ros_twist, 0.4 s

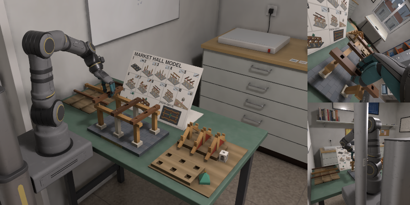R 365 -16 167, 0 0 -100, -1 -100 0, 15, tips 13 24 104, 18 52 105, 4 52 105. Base. Camera -498 -949 803, 69 54 -48, 61 -79 0

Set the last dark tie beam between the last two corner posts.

twist: {linear: {x: 0.001, y: 0.000, z: -0.029}, angular: {x: 0.00, y: 0.00, z: 0.02}}
gripper: {position: 0.000}
thumb: {thumb_x: 0.000, thumb_y: 0.000, thumb_z: 0.000}
index: {index_x: 0.000, index_y: 0.000, index_z: 0.000}
middle: {middle_x: 0.000, middle_y: 0.000, middle_z: 0.000}
cmd_vel: {linear: {x: 0.000, y: 0.000}, angular: {z: 0.000}}
